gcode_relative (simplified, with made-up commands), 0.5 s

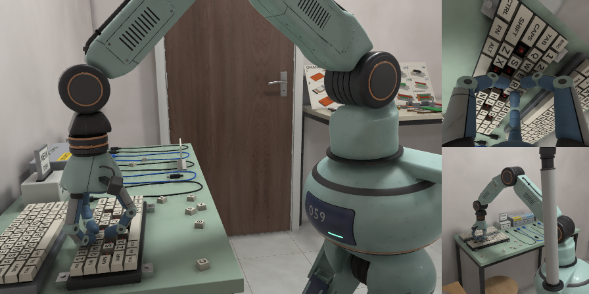R 548 -44 882, 1 0 -100, 94 -34 1, 20, tips 0 -19 132, 16 9 132, -15 8 133. Base. Camera 646 564 1173, -48 -85 -23, -87 49 -2

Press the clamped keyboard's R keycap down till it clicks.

G91 G1 X-1.6 Y1.0 Z3.9 A0.0 B0.0 C0.0 S11.9
M100 (thumb) 0.0 4.9 0.1
M100 (index) -3.8 -1.2 0.2
M100 (middle) 3.2 -1.7 0.2
